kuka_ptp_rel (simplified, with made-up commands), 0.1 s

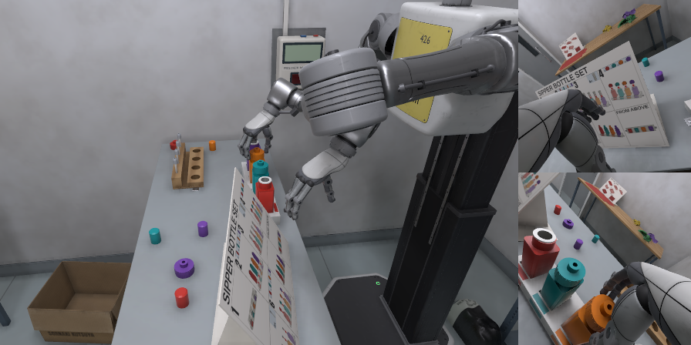R joints 5 51 -33 133 23 -70 35, 483 -263 147, 0 -2 -100, 94 34 -1, 61, tips 12 12 134, 26 89 136, 6 90 135, -11 43 68. L joints 83 42 -100 138 -136 98 -42, 402 139 207, 0 0 -100, -94 -34 0, 104, tips 9 10 133, 25 -112 135, 6 -113 135, -11 -113 131. Torso joints 860. Base. Camera 623 790 696, -12 -85 -51, -99 14 1

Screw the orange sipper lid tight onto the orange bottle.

R: PTP_REL {A1 3.89, A2 4.82, A3 -2.63, A4 -1.60, A5 11.43, A6 5.68, A7 -11.97}
R: GRIP(60.8)
